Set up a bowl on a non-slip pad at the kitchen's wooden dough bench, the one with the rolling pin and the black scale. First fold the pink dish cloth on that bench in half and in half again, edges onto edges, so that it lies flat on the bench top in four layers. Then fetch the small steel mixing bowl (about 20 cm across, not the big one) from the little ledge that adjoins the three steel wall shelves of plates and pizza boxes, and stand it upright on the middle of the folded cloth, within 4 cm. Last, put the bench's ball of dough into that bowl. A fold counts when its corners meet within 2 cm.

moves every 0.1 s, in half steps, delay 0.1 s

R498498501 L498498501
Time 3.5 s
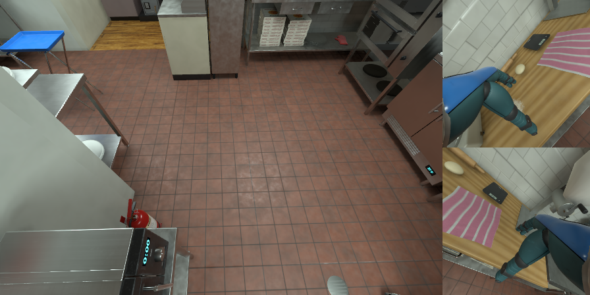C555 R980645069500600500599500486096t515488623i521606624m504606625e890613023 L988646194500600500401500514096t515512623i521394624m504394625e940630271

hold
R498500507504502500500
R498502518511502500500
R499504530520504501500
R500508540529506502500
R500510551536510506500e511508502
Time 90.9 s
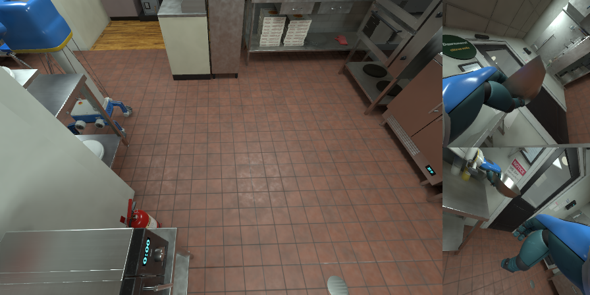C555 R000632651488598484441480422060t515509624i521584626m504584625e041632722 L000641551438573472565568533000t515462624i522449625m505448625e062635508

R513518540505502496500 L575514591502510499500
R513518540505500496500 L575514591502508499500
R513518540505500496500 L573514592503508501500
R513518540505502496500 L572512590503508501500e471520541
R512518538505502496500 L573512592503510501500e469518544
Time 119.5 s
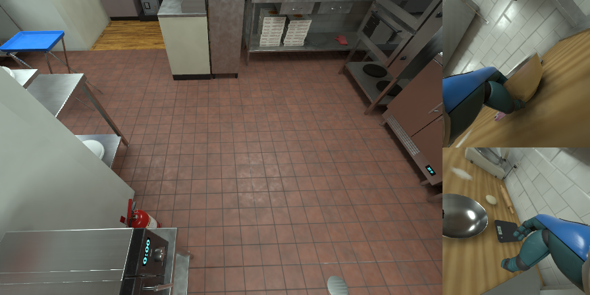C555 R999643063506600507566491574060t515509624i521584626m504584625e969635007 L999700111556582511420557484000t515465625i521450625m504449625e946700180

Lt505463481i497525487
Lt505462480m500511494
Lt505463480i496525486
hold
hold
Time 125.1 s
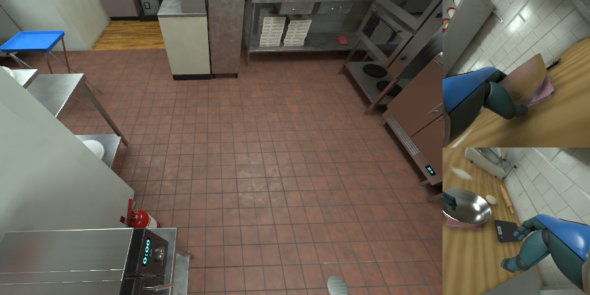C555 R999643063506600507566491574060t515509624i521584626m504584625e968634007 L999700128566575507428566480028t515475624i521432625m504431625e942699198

L480462497503500503500
L473448495505500507500
L468438495505500509500e519496478
L466432496504500509500e518498470
L466430494505502509500e505508456
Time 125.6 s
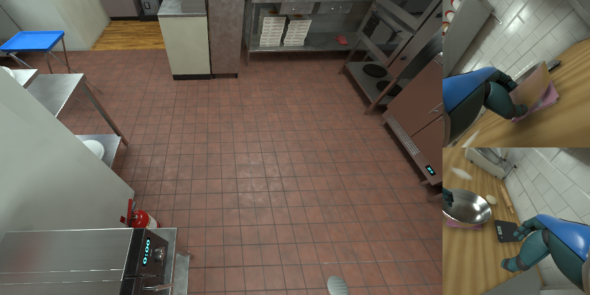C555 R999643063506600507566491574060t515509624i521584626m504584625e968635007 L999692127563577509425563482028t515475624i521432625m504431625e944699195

L463430493505502509500e500508444
L471444496505500507500
L482466498
hold
hold
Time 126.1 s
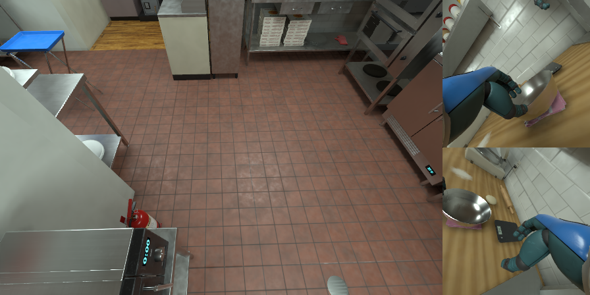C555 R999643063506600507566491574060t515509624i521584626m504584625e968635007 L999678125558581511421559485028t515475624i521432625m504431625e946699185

hold
hold
hold
L528484524498502511500t500513500i500487500m500487500
L561470548496504523500t500525500i500475500m500476500
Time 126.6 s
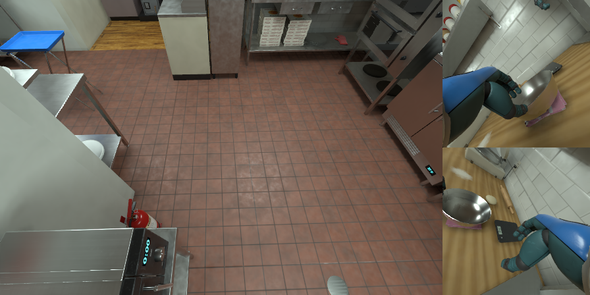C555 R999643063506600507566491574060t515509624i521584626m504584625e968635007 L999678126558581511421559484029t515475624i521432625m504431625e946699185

L585458566494506530500t500534499i500469500m500466500e544472509
L590458569494508530500t500527499i500476500m500473500e552466508
L593464572494508530500e561456520
L593472572494508530500i500493499e560454522
L594482574497506525500e552456523
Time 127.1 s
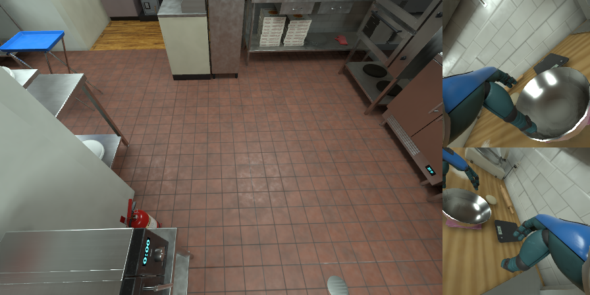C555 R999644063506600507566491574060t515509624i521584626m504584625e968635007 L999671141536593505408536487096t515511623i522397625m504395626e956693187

L593494572497504520500e540462521
L593506572498504518500
L593514570497504516500
L593520572497504516500
L591522571497504516500
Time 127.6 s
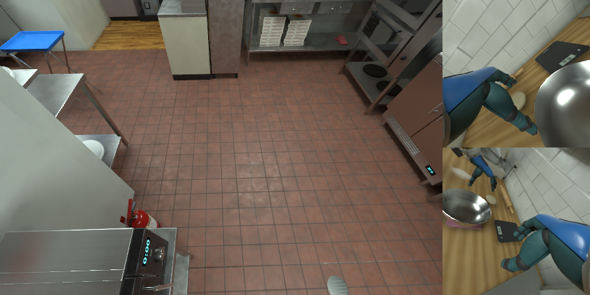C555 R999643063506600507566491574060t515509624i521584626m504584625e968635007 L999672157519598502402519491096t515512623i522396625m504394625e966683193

L593522572499504515500
L593522570499504515500
L585520566499502515500
L576518559499502513500
L558514547499502509500
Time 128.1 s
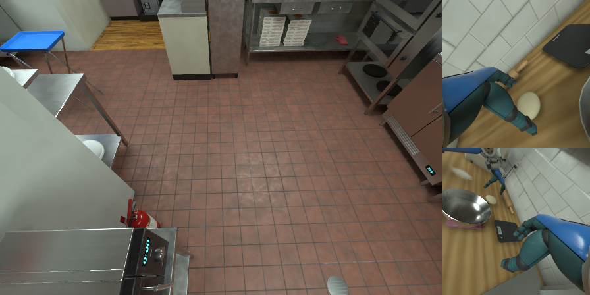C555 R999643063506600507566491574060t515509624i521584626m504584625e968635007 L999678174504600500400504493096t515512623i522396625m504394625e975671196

L543510535500502506500
L522504519
hold
hold
hold
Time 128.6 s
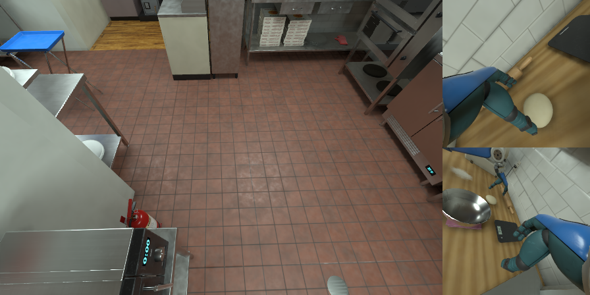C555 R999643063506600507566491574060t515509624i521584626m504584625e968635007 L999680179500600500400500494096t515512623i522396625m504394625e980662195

hold
hold
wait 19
L497522503
L496548501
L494564502
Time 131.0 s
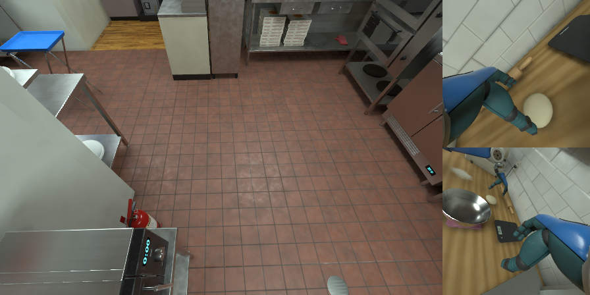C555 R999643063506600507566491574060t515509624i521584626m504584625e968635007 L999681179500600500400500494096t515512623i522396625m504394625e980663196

L496558501
L496552501
L496546501
L496544501
L498544501
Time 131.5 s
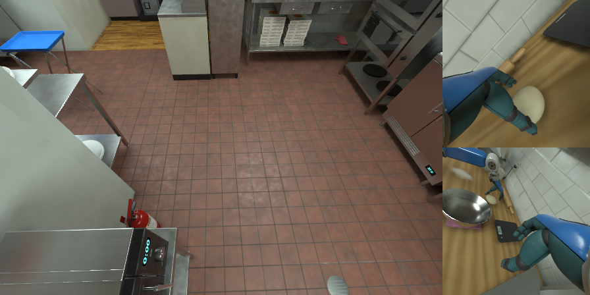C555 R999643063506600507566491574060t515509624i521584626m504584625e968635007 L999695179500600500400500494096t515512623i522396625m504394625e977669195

L498540501
L498532501
L497518503
hold
hold
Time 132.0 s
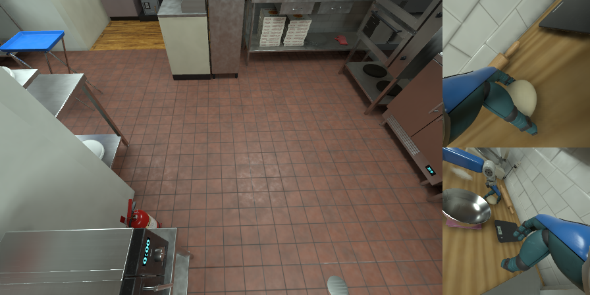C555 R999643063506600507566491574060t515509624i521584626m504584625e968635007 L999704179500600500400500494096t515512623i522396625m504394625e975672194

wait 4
Lt500491502i500510501m500510500
Li500512501m500512500
Lt500492501m500511500
Lt500495500i500503499
Lt500496500i500502500m500503500
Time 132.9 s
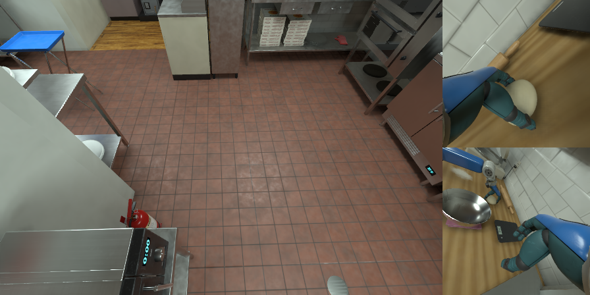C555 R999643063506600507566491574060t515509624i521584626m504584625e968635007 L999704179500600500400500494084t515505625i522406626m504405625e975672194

Lt500495500
Lt500497501i499503501
Lt500493501i499506501m500503500
Lt500489501i499509500m500504499
Lm500504500
hold
Lt500493500i500505500m500503500
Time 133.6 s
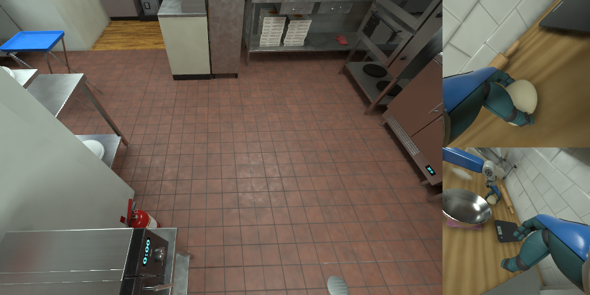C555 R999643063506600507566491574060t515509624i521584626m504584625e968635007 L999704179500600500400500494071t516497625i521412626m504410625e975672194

Lt500496500i500503500
Lt500498500i500502500
hold
Lt499499500i500501500
Lt499500500
Li500501500
Lm500501500
Lt500499500i500501500
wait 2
L496490501t500499500
L496478501
L498458501
L498438501t500499500
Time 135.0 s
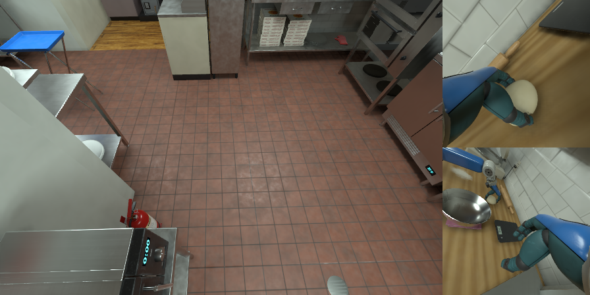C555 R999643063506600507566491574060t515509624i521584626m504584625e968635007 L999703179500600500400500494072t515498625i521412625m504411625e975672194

L498424501
L496418501
L496418501
L498420501
L498434501
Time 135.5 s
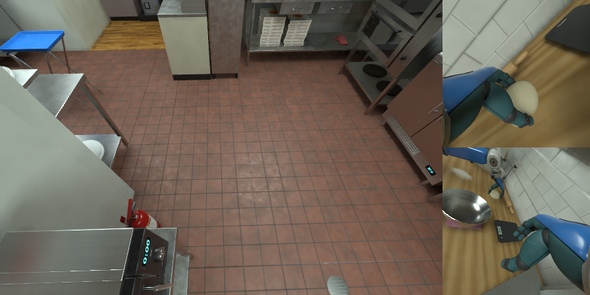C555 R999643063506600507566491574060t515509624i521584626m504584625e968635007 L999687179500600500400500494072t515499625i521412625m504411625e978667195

L496462501
L496484501
hold
hold
hold
L477486479
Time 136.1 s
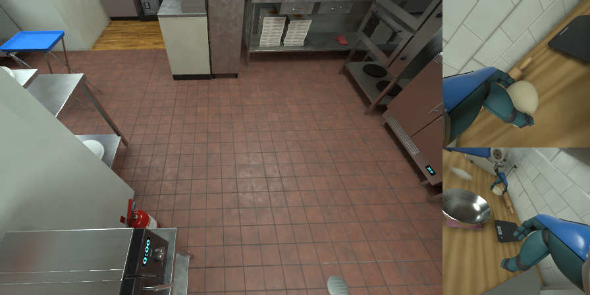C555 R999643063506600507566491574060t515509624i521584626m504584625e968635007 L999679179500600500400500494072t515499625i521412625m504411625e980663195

L458478456
L441470435
L434470427
L429474418
L429480418
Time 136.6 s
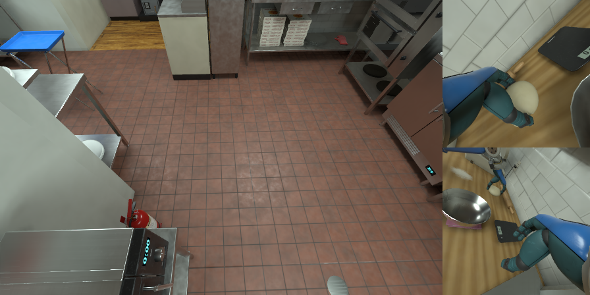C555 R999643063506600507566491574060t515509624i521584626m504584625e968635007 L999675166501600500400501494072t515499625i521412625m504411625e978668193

L428488416
L429492418e490520474
L429496418e494510489
L429496420e497504493
L430500422e500500496
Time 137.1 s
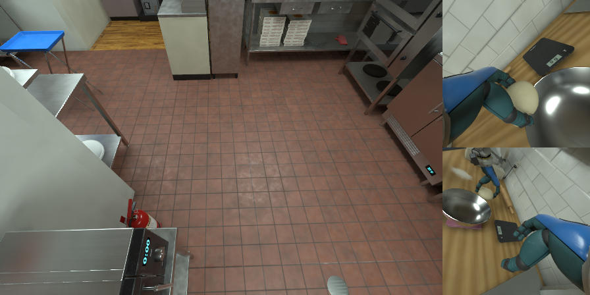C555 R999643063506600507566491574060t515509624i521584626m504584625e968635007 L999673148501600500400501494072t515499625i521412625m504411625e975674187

L433508425e501498497
L446522441e500498504
L461536459e492510501
L477550479
L488556490
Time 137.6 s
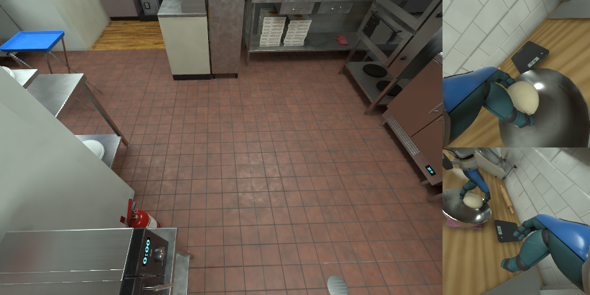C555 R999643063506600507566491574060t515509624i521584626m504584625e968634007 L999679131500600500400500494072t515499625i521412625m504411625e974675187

L495558498
L496558501
L497558503
L497558503
L496548501
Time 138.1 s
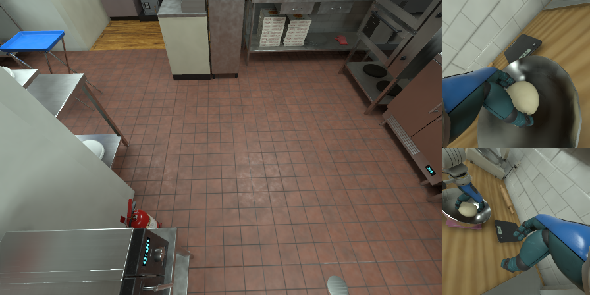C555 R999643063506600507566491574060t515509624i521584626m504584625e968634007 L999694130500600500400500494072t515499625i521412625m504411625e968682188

L498534501
L499514503
hold
L497498503
hold
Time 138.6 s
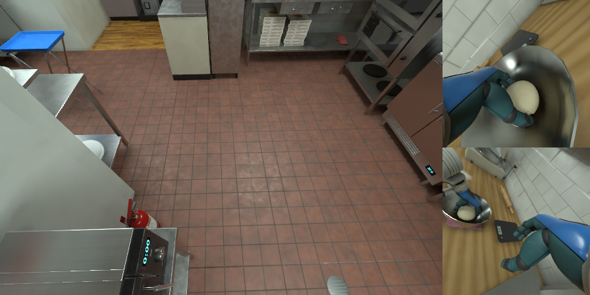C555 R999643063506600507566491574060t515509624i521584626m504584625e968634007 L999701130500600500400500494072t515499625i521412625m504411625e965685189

hold
Lt499500500i500499500m500499500
Lt500504500i500493501m500494500
Lt500509500i500488501m500488501
L499498503t500510499i500488500m500487500
Lt500507499i500492499
L498498501
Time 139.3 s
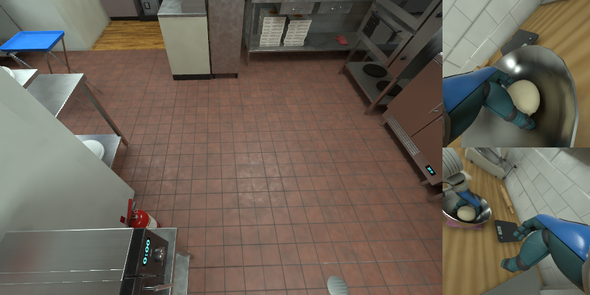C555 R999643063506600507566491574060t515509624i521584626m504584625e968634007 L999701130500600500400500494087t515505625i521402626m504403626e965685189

hold
hold
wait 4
L499490503
L499476503
L499456503
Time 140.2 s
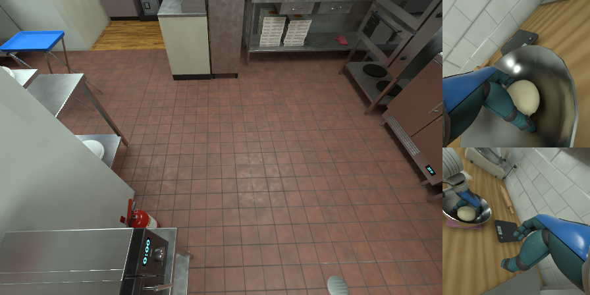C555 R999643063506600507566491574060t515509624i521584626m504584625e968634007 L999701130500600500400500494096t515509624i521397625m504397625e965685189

L496438501
L496428501
L496426501e532466494
L499424503
L498424507
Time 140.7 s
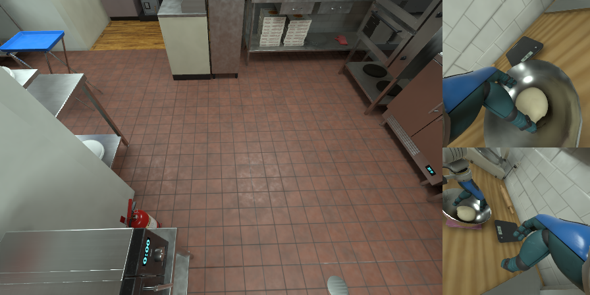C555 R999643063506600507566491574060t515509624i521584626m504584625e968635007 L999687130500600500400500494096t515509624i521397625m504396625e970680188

L497426516
L497426525
L496426540
L494424558
L493428573
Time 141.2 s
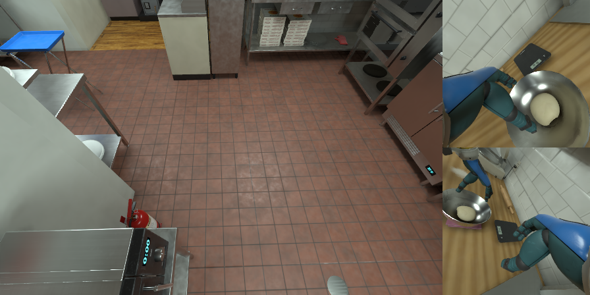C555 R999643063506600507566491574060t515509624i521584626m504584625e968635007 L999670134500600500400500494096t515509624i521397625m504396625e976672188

L493434577e511466547
L494444570e509458559
L495452560e508456557
L495468538e505468541
L496484518
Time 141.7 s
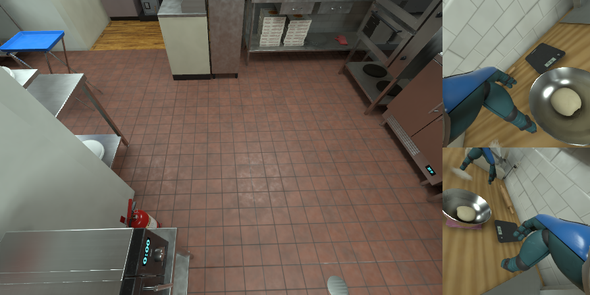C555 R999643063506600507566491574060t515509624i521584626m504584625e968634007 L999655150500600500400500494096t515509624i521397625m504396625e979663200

hold
hold
hold
hold
hold
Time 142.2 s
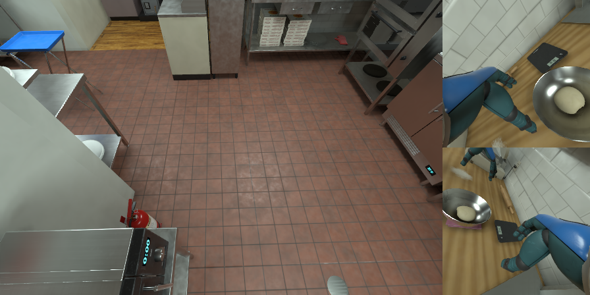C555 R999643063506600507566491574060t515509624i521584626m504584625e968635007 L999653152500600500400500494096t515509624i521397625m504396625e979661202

hold
hold
hold
hold
hold
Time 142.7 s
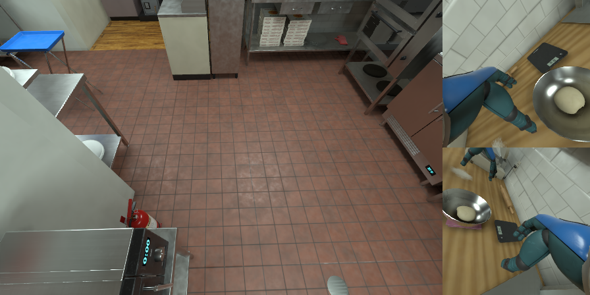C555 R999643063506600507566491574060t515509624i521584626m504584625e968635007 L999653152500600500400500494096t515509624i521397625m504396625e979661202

hold
hold
hold
hold
hold
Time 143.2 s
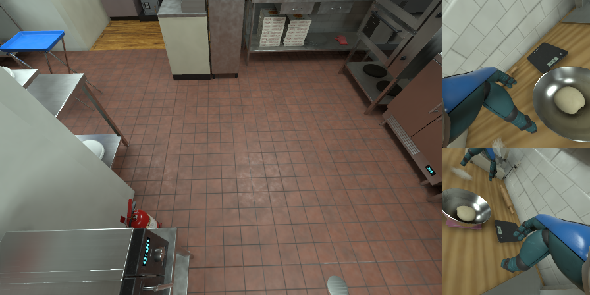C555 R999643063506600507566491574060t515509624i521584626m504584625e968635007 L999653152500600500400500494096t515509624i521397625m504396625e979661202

done
